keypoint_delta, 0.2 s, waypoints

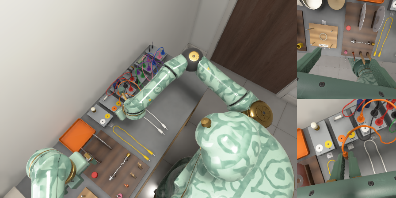R -120 840 372, -34 86 37, 73 -1 69, 11. L -223 660 54, 0 100 0, 67 0 74, 110. Base. Camera 974, 0 89 45, 100 0 0

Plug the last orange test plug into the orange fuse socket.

R485528485488474538475474523 L500500500500500500500500500 B500500500
